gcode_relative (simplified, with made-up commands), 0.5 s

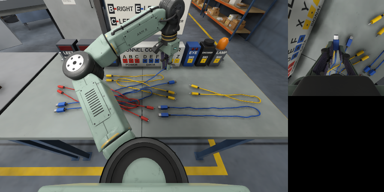R 708 -123 87, 7 -12 -99, -85 -53 0, 16. Base. Head 0 52. Camera 231 0 428, 62 0 -78, 0 -100 0

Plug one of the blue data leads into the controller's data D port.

G91 G1 X22.9 Y75.1 Z5.6 A0.8 B-0.1 C41.7 S0.2
